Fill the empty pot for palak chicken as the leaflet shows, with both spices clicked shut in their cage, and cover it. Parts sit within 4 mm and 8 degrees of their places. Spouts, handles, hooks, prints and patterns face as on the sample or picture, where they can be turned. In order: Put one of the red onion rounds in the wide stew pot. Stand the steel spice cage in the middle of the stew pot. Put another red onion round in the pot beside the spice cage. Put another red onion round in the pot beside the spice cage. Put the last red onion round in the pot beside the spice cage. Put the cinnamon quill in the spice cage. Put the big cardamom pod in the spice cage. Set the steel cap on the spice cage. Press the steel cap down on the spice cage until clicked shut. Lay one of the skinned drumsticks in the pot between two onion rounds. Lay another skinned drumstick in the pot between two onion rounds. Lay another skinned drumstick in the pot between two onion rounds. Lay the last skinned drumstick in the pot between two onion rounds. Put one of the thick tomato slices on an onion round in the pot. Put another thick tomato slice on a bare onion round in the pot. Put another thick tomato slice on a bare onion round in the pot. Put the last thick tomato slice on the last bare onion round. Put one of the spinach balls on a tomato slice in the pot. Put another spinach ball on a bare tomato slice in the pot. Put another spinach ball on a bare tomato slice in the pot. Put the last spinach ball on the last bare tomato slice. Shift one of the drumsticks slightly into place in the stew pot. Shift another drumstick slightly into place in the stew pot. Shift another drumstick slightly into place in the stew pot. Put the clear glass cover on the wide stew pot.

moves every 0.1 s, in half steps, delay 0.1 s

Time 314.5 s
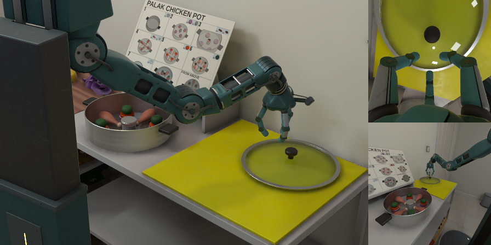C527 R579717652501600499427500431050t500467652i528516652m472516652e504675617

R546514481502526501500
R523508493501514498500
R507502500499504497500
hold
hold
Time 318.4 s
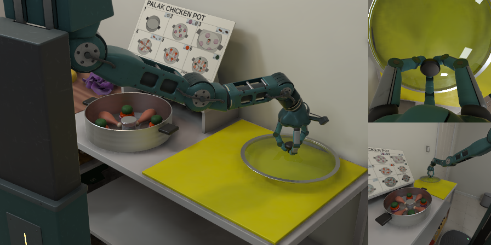C527 R587727649500600500417500443018t500482649i514508649m486508649e510665617

R436450498500478500500t500517491i479487486m520487487
R417464501499476502500t500519489i477485483m523486484
R412474503499474502500i477485483m523486484
R411480504501474503500i477485484m522486484
R409484503501476503500t500518490i477485484m522485484
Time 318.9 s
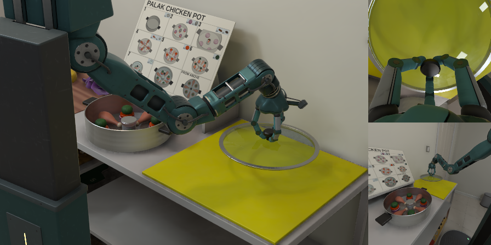C527 R568716649501600500432500427017t500483649i514508649m486508649e499681614

R409484503499476502500i477485484m522485484
R409484503499480502500i477485484m522485484
R411484504499484502500i477485484m522485484
R411484504501486503500i477485484m522485484
R410484506502486501500i477485484m522485484
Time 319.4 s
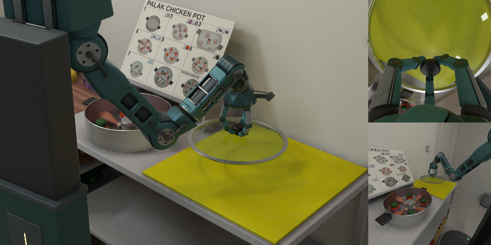C527 R543712650501600500446500416017t500483649i514508649m486508649e486693612

R409484510500486500500i477485484m522485484
R412484514499484502500i477485484m522485484
R412486517499482502500i477485484m522485484
R414486523499480502500i477485484m522485484
R415488528501478503500i477485484m522485484
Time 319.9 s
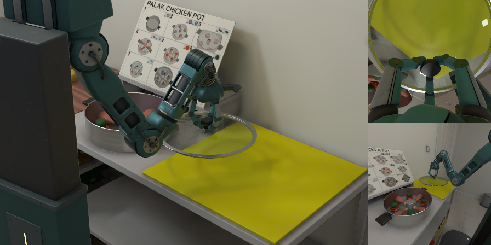C527 R519709653501600500460500408017t500483649i514508649m486508649e475699613

R415488532502476501500i477485484m522485484
R416490538503474499500i477485484m522485484
R420490543504472498500i477485484m522485484
R423490547503472499500i478485484m522485484
R428492550500472500500i478485484m522485484
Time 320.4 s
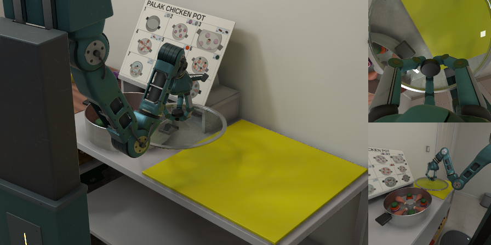C527 R496706664502600502483503401017t500483649i514508649m486508649e465702616

R432494555500472500500i478485484m522485484
R433494560499474502500i478485484m522485484
R437492562498478503500i478484484m522485484
R440494564496482502500i478484484m522485484
R442496568498484503500i478484484m522485484
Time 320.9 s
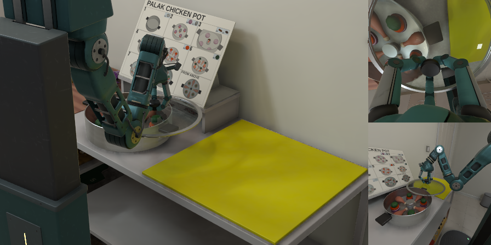C527 R478705680501600501507501400017t500483649i514508649m486508649e459700625

R444496569499486502500i478484484m522485484
R447496568500488500500i478484484m522485484
R446496570502490501500i478484484m522485484
R446496566502490501500i478484484m522485484
R451496561502490501500i478484484m522485484
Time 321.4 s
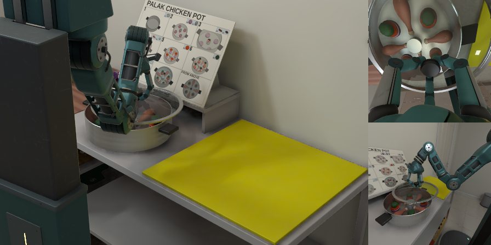C527 R462705699500600499519499402017t500483649i514508649m486508649e454695636

R465496546502492501500i478484484m521485484
R477494530i478484484m521485484
R490496513i478484484m521484484
R499496502501500498500i478484484m521485485
R499496497i478484484m521484485
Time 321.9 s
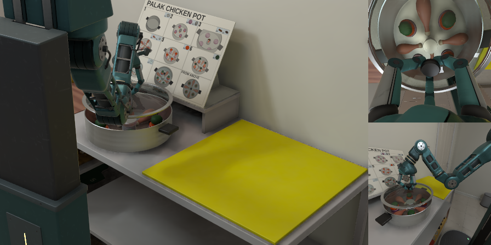C527 R455705708500600500524500403017t500483649i514508649m486508649e450691643

Ri478484484m521484485
Ri478484484m521484485
Ri478484484m521484485
Ri478484484m521484485
Ri478484484m521484485
Ri478484484m521484485
Ri478484484m521484485
R501498498i478484484m521484485
R501500498i478484484m521484485
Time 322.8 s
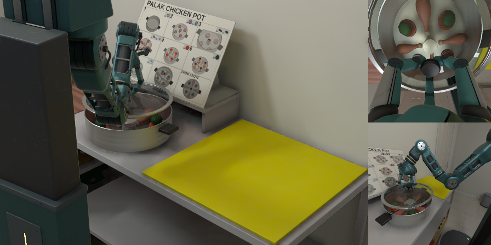C527 R455705708500600500524500403017t500483649i514508649m486508649e450691643

Ri478484484m521484485
Ri478484484m521484485
Ri478484484m521484485
Ri478484484m521484485
R498506499i478484484m521484485
R499522502502500501500i478484484m521484485
R499532502i478484485m521484485
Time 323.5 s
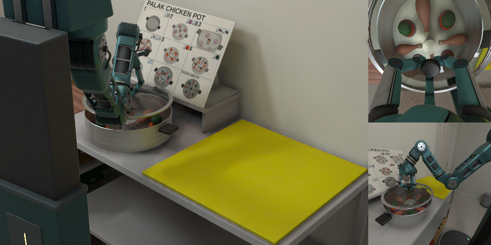C527 R455706708500600500524500403017t500483649i514508649m486508649e450692642

R500534500i478484485m521484485
R498528499i478484485m521484485
R498520499501500498500i478484484m521484485
R500514500t500510495i488491493m511491493
Rt500499500i499500500m501500500
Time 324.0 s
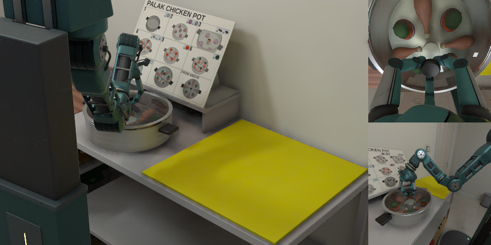C527 R455715709500600501524501403017t500483649i514508649m486508649e449695637

Ri501500500m499500500
Rt500499500i501501500m499501500
Rt500499500i501501500m499501500
Rt500498500i502501500m498501500
Rt500489502i510506502m490506502
Rt500485503i514508503m486508503
Ri515508503m485509503
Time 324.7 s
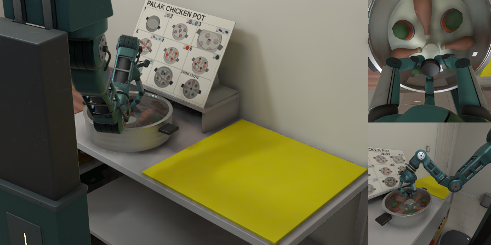C527 R455716709501600501524501403027t500477650i519511650m482510650e449695637

Rt500496501m487507502
Ri507504501m490506501
Rm493504502
hold
Ri501501501m498501502
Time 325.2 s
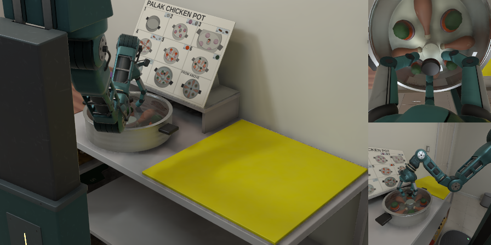C527 R455715709501600501524501403056t500467652i532519652m467519652e449695637

Ri497498500m499501501
Ri496497500m500500501
Ri495497499m501500501
R500496500m501499501
R500482500m502499501
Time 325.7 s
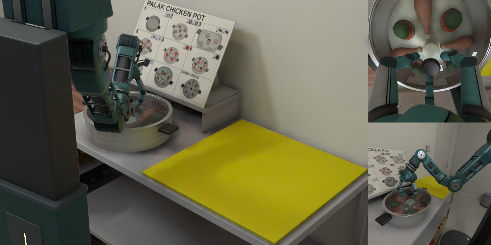C527 R455715708500600501524501403054t500467652i530517652m468519653e449695638

R500456500m503498499
R500434500
R500432500m502499499
R501446498
R501466498
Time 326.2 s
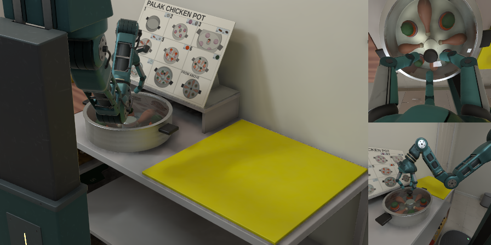C527 R455701709501600501524501403051t500467652i529517652m470517652e450691644

R500486500
hold
hold
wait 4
R499502502
hold
